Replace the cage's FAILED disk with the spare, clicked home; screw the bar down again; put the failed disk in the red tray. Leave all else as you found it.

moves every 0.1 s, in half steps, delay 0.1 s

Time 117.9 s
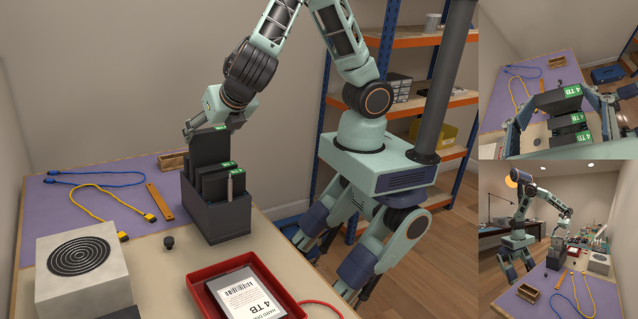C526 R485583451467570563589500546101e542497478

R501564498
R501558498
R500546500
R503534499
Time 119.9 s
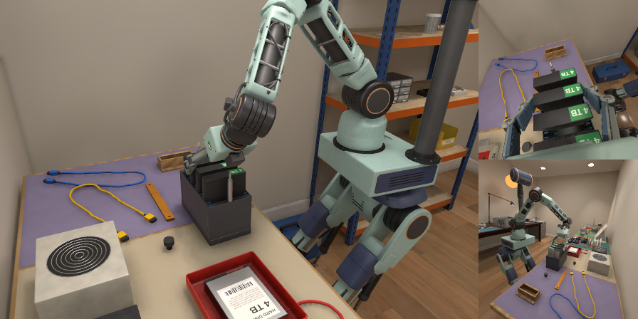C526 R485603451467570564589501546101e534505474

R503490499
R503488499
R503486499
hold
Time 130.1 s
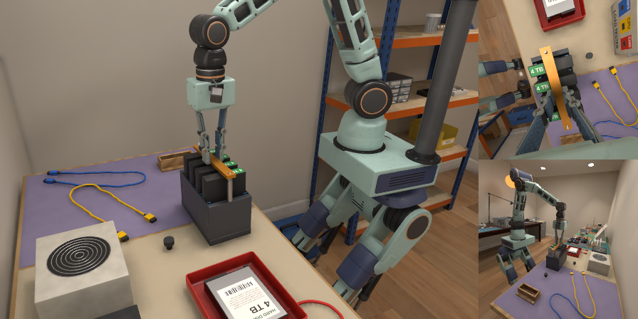C526 R486594446501600498411500454021e554489491

hold
hold
hold
hold
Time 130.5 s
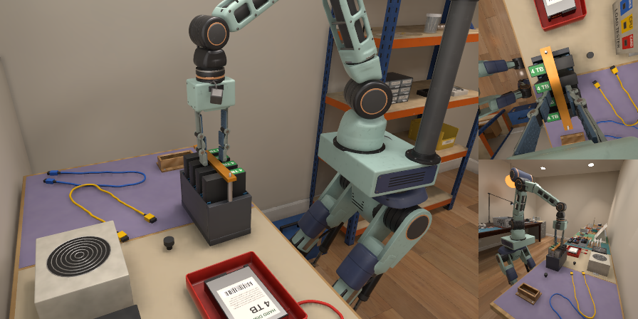C526 R487594447501600499411500454044e554489491

hold
R500496500
R498476503499498502500
R492456512499492502500
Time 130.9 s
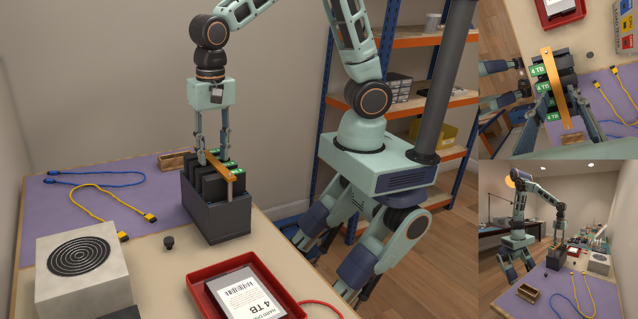C526 R487593447501600499411500454045e554489491

R479458541500470500500
R464474572501448498500
R454488594501434498500
R453498600500426500500
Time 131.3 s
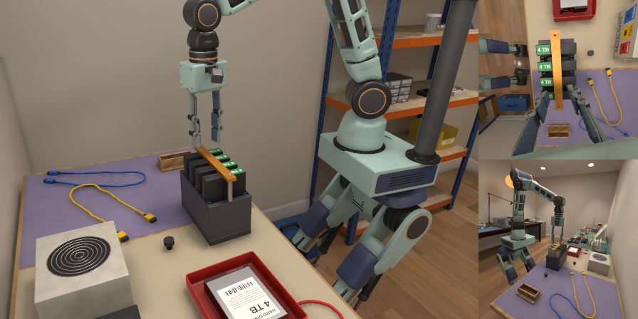C526 R481585458501600499428500431045e556488494

R453512600500424500500e473514547
R450528596500422500500
R459554583500422500500
R468578565502422501500
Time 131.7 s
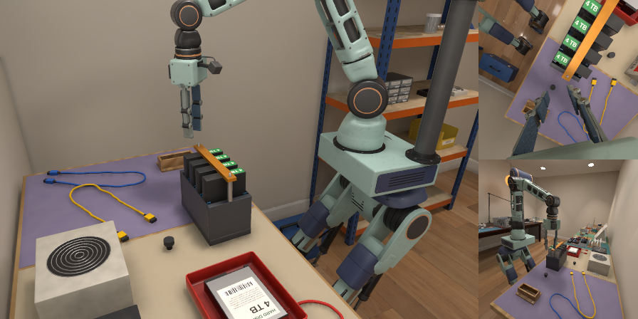C526 R469590479501600498477499403045e550491504

R479596544502422501500
R487606527502424501500
R495600511502432501500e458538533
R501590503502442501500
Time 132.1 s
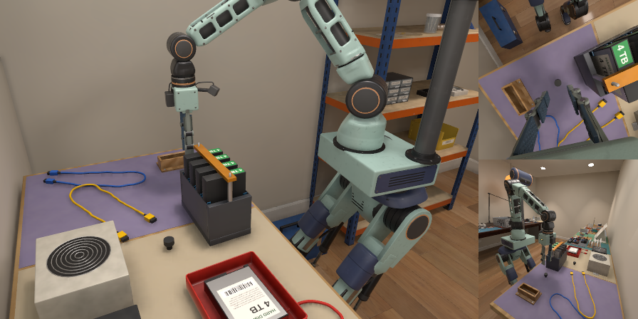C526 R465613488501600500539500408045e537501514

R500568500500464500500
R501546498500482500500
R500524500
hold
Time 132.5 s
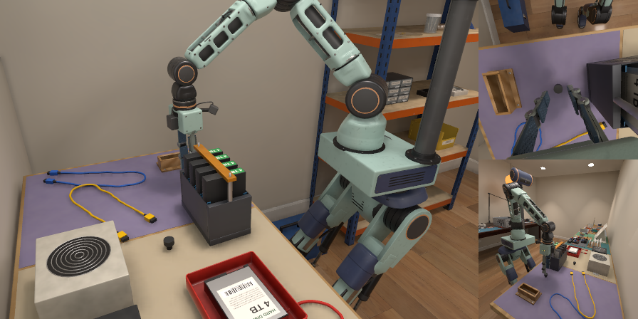C526 R465624488501600500556500417045e533506516

hold
hold
hold
R500524500
R498548499
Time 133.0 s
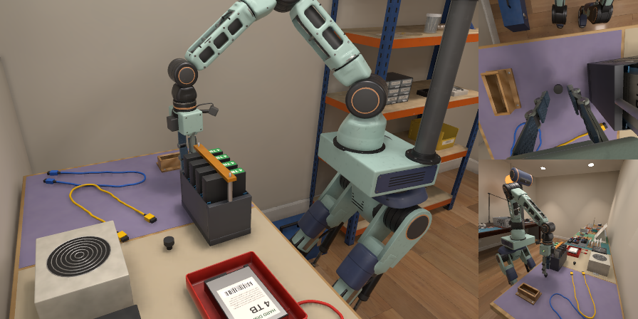C526 R465624488500600500555500417045e532506516

R498550499
R501536498
R502520501
hold
